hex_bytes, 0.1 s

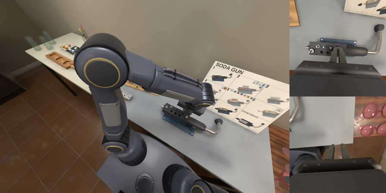R 512 438 -49, 0 100 0, 84 0 -54, 20. L 229 480 252, 15 96 25, 84 0 -54, 6. Base. Head 33 54. Camera 620, 0 81 58, 100 0 0

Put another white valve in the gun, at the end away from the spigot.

800800800800800800D107FC800813800800800FFF800800800800800
